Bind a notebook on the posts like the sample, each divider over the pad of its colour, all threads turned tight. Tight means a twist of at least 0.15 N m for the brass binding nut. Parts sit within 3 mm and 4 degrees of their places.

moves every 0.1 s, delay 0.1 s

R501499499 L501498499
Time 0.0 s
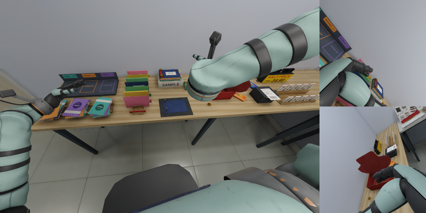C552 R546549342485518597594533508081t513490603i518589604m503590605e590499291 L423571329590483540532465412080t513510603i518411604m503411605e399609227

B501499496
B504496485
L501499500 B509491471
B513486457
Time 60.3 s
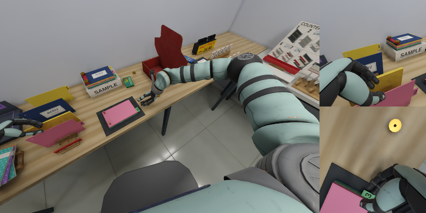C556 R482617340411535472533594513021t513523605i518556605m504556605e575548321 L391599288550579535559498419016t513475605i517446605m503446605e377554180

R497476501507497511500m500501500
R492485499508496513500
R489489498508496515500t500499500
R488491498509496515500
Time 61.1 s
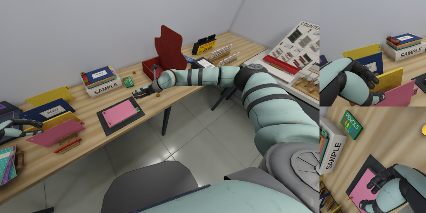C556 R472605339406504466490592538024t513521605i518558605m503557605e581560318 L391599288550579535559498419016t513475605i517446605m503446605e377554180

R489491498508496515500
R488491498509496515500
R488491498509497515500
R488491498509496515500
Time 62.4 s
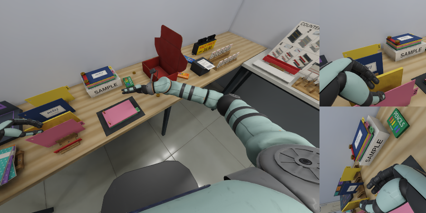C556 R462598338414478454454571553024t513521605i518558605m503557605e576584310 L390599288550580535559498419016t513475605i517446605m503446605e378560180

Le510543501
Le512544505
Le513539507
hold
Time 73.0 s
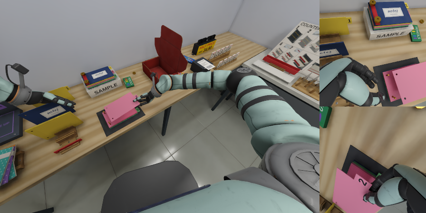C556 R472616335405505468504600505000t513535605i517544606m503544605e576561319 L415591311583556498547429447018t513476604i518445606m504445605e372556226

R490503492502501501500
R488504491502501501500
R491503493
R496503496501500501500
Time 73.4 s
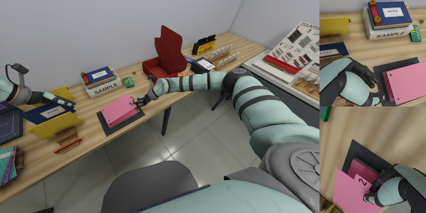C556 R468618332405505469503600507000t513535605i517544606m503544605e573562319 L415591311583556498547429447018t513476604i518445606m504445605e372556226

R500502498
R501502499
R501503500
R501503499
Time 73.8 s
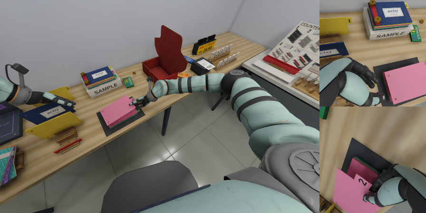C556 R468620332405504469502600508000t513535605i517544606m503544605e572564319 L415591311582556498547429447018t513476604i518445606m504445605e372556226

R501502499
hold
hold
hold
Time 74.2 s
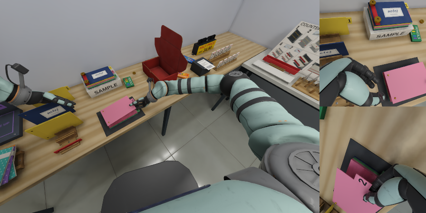C556 R468621332405504469502600508000t513535605i517544606m503544605e572564319 L415591311583556498547429447018t513476604i518445606m504445605e372556226

R501499499501500498500 L496498497503501502500
R501499498503501496500 L489499494506501505500
R500499497503501496500 L483499491510501508500
R500499498503500496500t500511496i500493497m501497499 L481499489512502509500
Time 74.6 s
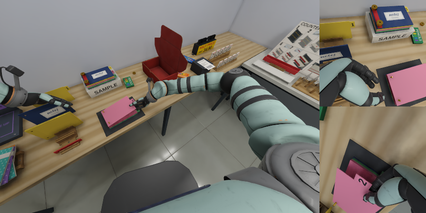C556 R468621332405510470507599511000t513535605i517544606m503544605e571561320 L410591309578562503551438441018t513476604i518445606m504445605e371555220

R500499499502500496500t500504499i500498499m500499500 L479500488513502510500
R500498499502500495500t500499500i500501500m500501500 L479500488513502511500
R500497499502501493500t500499500i500501500 L479500488513502511500
R501497499503501491500t500498500i500502500m500502500 L479500488513502510500e501492472
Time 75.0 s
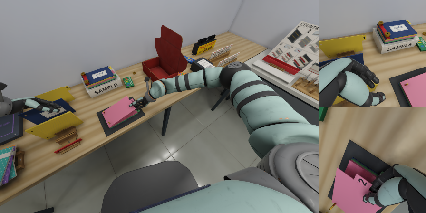C556 R467622332406518471515598514000t512533605i517546606m503546606e567554321 L400592304568572514557460429018t513476604i518445606m504445605e370550208

R502499499501501490500t500498500i500502500m500503500e482478504 L479501488513502510500
R502501501498501489500t500494500i500505500m500506500 L480503489513502510500
R502500501497501489500i500505500m500506500 L479506488513502510500
R503503500497501490500m500504500 L480512487512502510500
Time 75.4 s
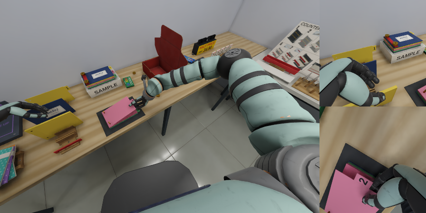C556 R468623332410533472531594512009t512529605i517550606m503551605e561546322 L390594300556578527559484421018t513476604i518445606m504445605e372549196

R506501503499501494500 L484512490510501509500
R510502505 L488512493508500506500
R514501508m501501500 L495507496504500503500
R517499509i501501500m501501500 L500501498
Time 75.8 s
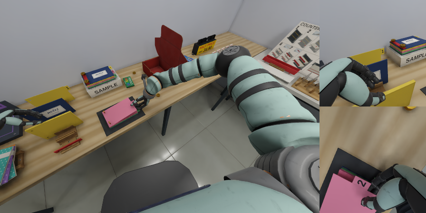C556 R472624335411538473536593511012t512527605i517552606m503552605e562545323 L384599298549580535559500419018t513476604i518445606m504445605e375558189

R521497511
R523492512t500499500m500501500
R520478509501499502500t500496500i500504500m500504500
R514465506503498504500t500498500i500501500m500501500
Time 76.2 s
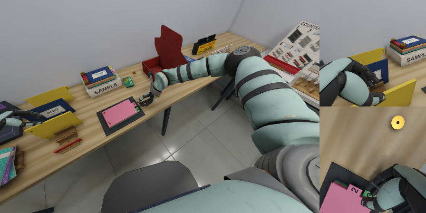C556 R481620340411537473535593512015t512526605i518553606m504553605e570544321 L384599297549580535559499419018t513476604i518445606m504445605e374557189

R503469502505497509500t500495500i500504500m500504500
R494480499507496513500
R490487498509496514500
R489490498509496515500
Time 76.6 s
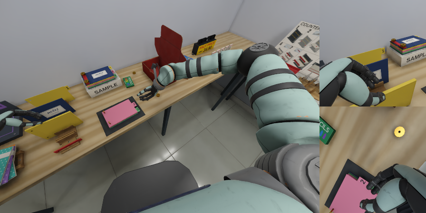C556 R479609340408525471518596523023t512522605i518557606m504557605e576543320 L384599297549580535559499419018t513476604i518445606m504445605e374558189

R488491498509496515500
R489491498509496515500
R489491497509496515500
R488491497508496515500
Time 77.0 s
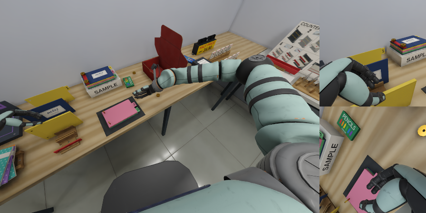C556 R472605339406505466491592538024t512521605i518557606m504557605e580553319 L384599297549580535559499419018t513476604i518445606m504445605e374557189

R488491498508496515500
R489491498509496515500
R488491497509496515500
R488491498509497515500
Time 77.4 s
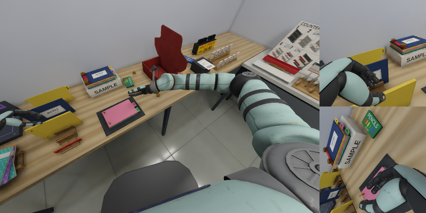C556 R467601338409491460472584547024t512521605i518557606m504557605e580567316 L384599297549580535559499419018t513476604i518445606m504445605e374557189

R488491498509497515500
R489492498508497514500
R494494498504498509500
hold
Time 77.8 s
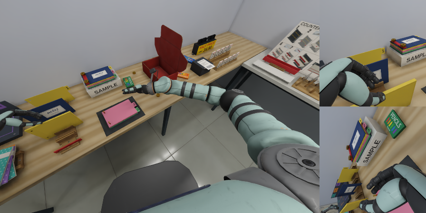C556 R463598338413479455455571554024t512521605i518557606m504557605e577581311 L384599297549580535559499419018t513476604i518445606m504445605e374557189

hold
hold
L501506499501501501500
L501515499
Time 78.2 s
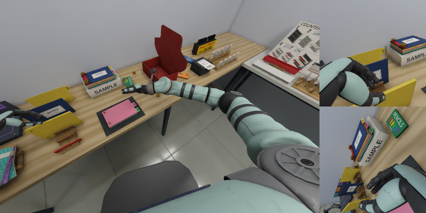C556 R462598338413479455455571554024t512521605i518557606m504557605e577581311 L384601297549580535558500419018t513476604i518445606m504445605e374559189

L500516499
L501514499
L502513499
L501513499
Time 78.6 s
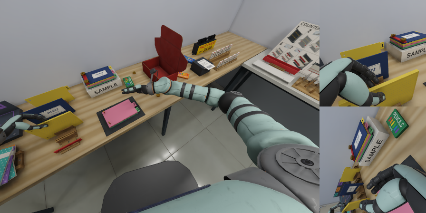C556 R463598338413479455455571554024t512521605i518557606m504557605e577581311 L384608297549580535558500419018t513476604i518445606m504445605e375564189

L501507499
hold
hold
Lt500497500i500504500m500503500
Lt500495500i500507500m500505500
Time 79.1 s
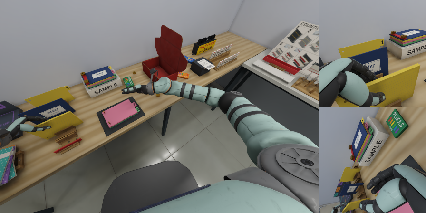C556 R463598338413479455455571554024t512521605i518557606m504557605e577581311 L384610297549580535558500419018t513476604i518446606m504445605e376566189

Lt500495500m500505500
Lt500495500i500507499m500505500
Lt500496500i500507500m500505500
Lt500496500i500506500m500505500
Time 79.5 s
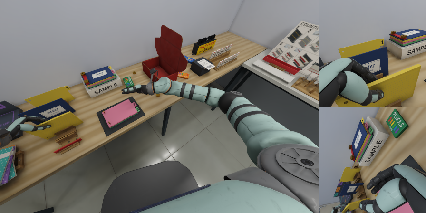C556 R463598338413479455455571554024t512521605i518557606m504557605e577581311 L384610297549580535558500419006t513471605i518453606m504452606e376566189

Lt500501500i500501500m500506500
Lt500498500i500502499m500502500
Lt501491497i499507497m500501498
L501499499t501484495i499509497m500502498
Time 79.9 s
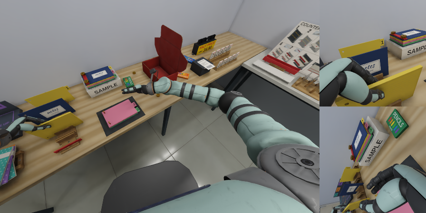C556 R463598338413479455455571554024t512521605i518557606m504557605e577581311 L384610297549580535558500419003t513472605i518457606m504455605e376565189

Lt502480492i499511495m500504497
Lt502481493
hold
Lt501484494
hold
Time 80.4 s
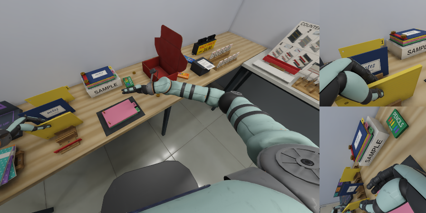C556 R462598338413479455455571554024t512521605i518557606m504557605e577581311 L384610297549580535558500419002t513470605i519456606m504455605e376566189

L501497500
L501492499
L501485499
L501475499
L502464499
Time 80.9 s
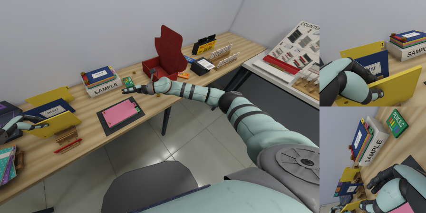C556 R463598338413479455455571554024t512521605i518557606m504557605e577581311 L384605297549580535558501419002t513470605i519456606m504455605e375561189

L502455499
L501449499e498474499
Re498500500 L503447500e499477501
L506450501498500499500e499474506
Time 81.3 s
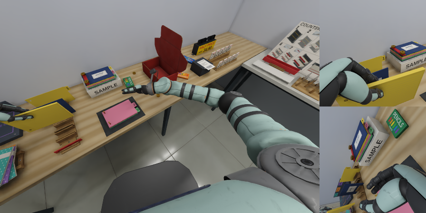C556 R462598338413479455455571554024t512521605i518557606m504557605e577582311 L384584298549580535558501419002t512470605i519456606m504454605e374550188

L517467510493500495500
L529485520489500491500
L532496522486499489500e514413548
L530503521486497489500t503483493e528412556
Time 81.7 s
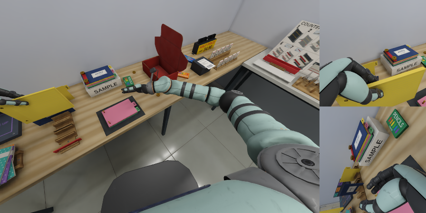C556 R463598338413479455455571554024t512521605i518557606m504557605e578581311 L395575304558578523557481420002t512470605i519456606m504454605e376523202

R502498498501500501500 L532507521486496490500e529442558
L532508522486497490500e521476553
L533508523486498489500e514494548
L533509522486498488500e511505544
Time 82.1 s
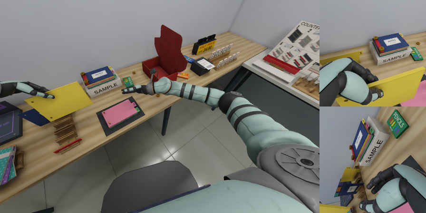C556 R462598338413478455454570554024t512521605i518557606m504557605e577582311 L411580316571570507554451432002t513470604i519456606m504454605e385508225

L532509521486498488500e510511542
L531508521487498489500e510515539
L527505517489498491500e509515532
L520504512492498494500e507514524
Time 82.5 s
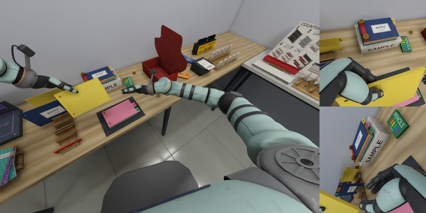C556 R462598337413478455454571554024t512521605i518557606m504557605e577582311 L423583323580559497548433443002t513470604i519456606m504454605e390513241

L510501506496499497500e504508513
hold
L500498498
hold
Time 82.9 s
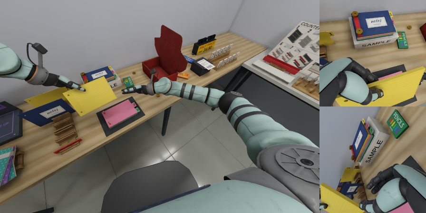C556 R463598338413478455454570554024t512521605i518557606m504557605e577582311 L426584325582557496546430446002t513470604i519456606m504454605e391515244

hold
hold
R489494490504503500500
R477490482508506501500
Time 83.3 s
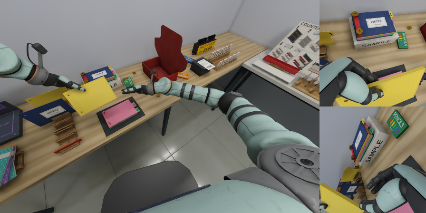C556 R460597336413479456455569557024t512521605i518557606m504557605e576581311 L425584325582557496546430446002t513470604i519456606m504454605e390515244

R478490483506504502500
R483493488
R486494492
R487495493
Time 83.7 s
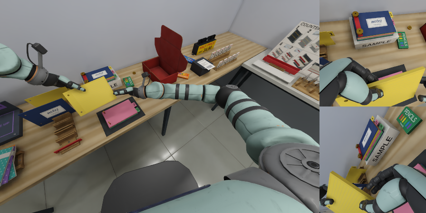C556 R452595331411480458456565562024t512521605i518557606m504557605e571575315 L425584325582557496546430446002t513470604i519456606m504454605e391515244

R493496495
hold
hold
Rt501506500i500496500m500497500
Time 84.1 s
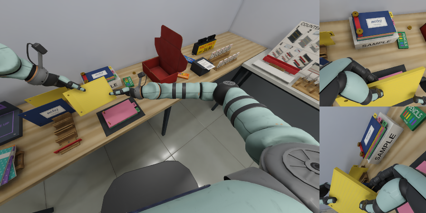C556 R450594330411480458456565562023t512521605i518557606m504557605e569574316 L425584325582557496546430446002t513470604i519456606m504454605e391515244

Rt501508500i500494500m500495500
Rt500508500i500493500m500495500
Rt500507500i500493500m500495500
Rt500507500i500493500m500495500
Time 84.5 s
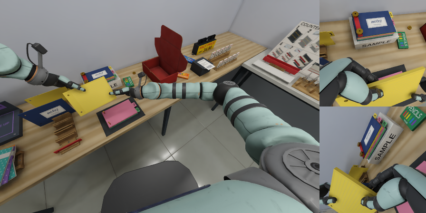C556 R450594330411480458456565562010t513529605i518550606m504552605e569574316 L425584325582557496546430446002t513470604i519456606m504454605e391515244

Rt500507500i500493500m500495500
Rt500504499m500495500
R500498498t500502499i499498499m500494500
Rt501509497i499493497m500499499
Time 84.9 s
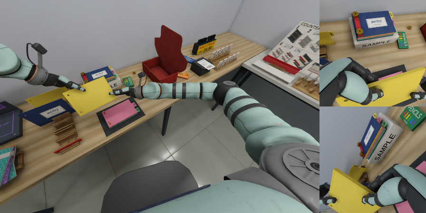C556 R450594330411480458456565562004t512530606i518547607m504547606e569573316 L425584325582557496546430446002t513470604i519456606m504454605e390515244

Rt501516495i499490496m500498498 Lt504483494i497513495
Rt502523491i499489495m500498497
Rt503524491m500497498
Rt503522492 Li502510496
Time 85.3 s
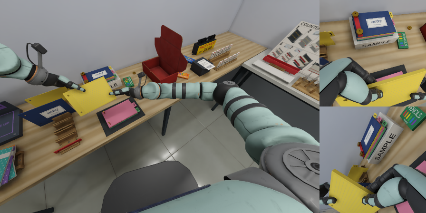C556 R450594330411480458456566561002t512531606i517545606m504547605e569573316 L425584325582557496546430446002t511470604i514456606m503454605e390515244

Ri499489495
hold
hold
Li499511495
hold
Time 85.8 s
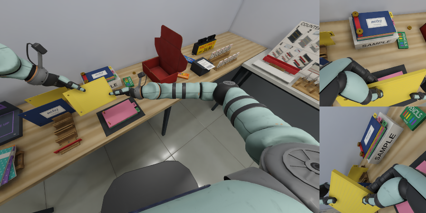C556 R450594330411480458456566561002t512531606i517545606m504547605e569573316 L425584325582557496546430446002t512470604i517456606m504454605e390515244

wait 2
Lt502491497i500506498m500503499
Lt501500500i501500500m500501500
Lt500501500i500499500m500499500
L500498499t501502500i500498500m500498500
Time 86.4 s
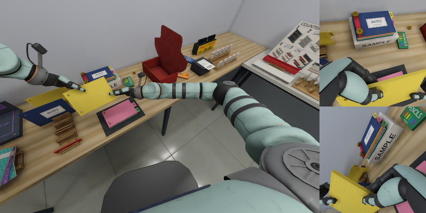C556 R450594330411480458456566561002t511531606i517544606m504547605e569573316 L425584325582557496546430446005t511472605i517455606m503453605e390515244

L496495500t501501500i499498500m500497500
L491492499t501502500i500497500
L485489497t501507499i500490499m500493499
R501498499500500499500 L482489495t501505500i501491500
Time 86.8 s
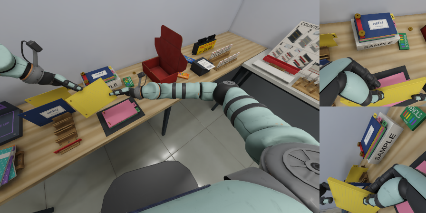C556 R450594330411480458456565562002t510531606i517544606m504547605e569573316 L421581325582557496546430446011t512474605i517452606m503449605e389515243

R504501499497500498500t506522492i500490496 L486500487500499500500t500503500i501493500m500496500
R509504500493500496500 L492512478
R514507501489500494500 L496517474500499500500t500499500
R517510502486500492500 L497518475
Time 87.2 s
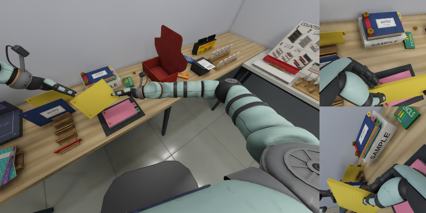C556 R453597330410482460461574555002t510531606i518544606m504548605e571570317 L416585317582557498547430447020t512477605i518445606m503445605e385516236

R518512503485500491500 L498515479
R518512502485500491500 L498510485
R518511503485500491500t507522491i499491496 L500504492
R518511503485500491500
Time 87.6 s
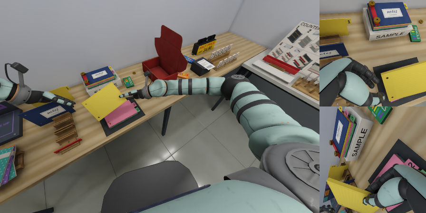C556 R461603332408486464473589535002t510531606i518544606m504548605e575566318 L415590311582557498547430447019t513477604i518445606m503445605e383517232

R518512503485500491500
R518511503486499492500e502494501 L501498499
R517511503486499492500e501494501
R516511502486500491500e500497501
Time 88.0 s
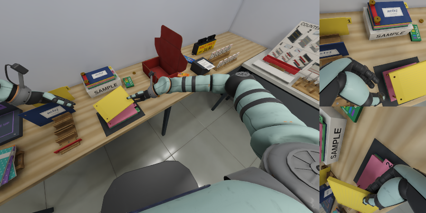C556 R468609334406491466486598514002t511531605i517544606m504548605e577563318 L415591311582557497547430447019t513477604i518445606m503445605e383517231

R514509502488500492500e499499501
R511506501491500495500e498499501
R506502500495500498500e498500500
hold
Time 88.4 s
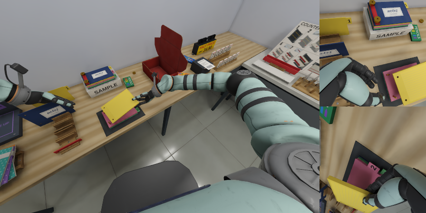C556 R473613335406494468494600500002t511531605i517544606m504548605e577563318 L415591311582557497547430447019t513477604i518445606m503445605e383517231

R501499499t508523491
hold
hold
hold
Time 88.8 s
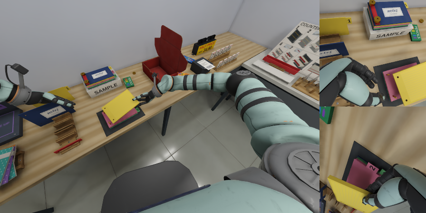C556 R473613335406495467494600500002t511531606i517544606m504548605e577563318 L415591311582557497547429447019t513477604i518445606m503445605e383517232

R498500497497502499500
R495502494494503497500
R493503493494504497500
R493503494494504498500
